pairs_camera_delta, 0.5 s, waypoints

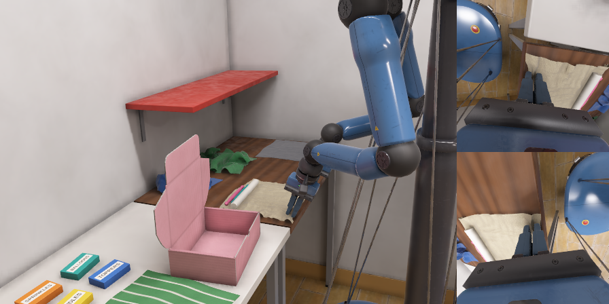R 296 130 1581, -27 86 43, 87 41 -28, 8. L 206 193 1396, -26 86 43, -87 -41 29, 9. Base. Camera 642, -5 -95 -31

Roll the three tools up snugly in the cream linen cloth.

R: position x=-18 y=-40 z=-5 rotation rx=-1.2 ry=+0.8 rz=-2.4 grip=+12 | L: position x=-17 y=-41 z=-5 rotation rx=-0.9 ry=+0.7 rz=-1.8 grip=+12 | base forward=+0 left=+0 turn_left=+0.0
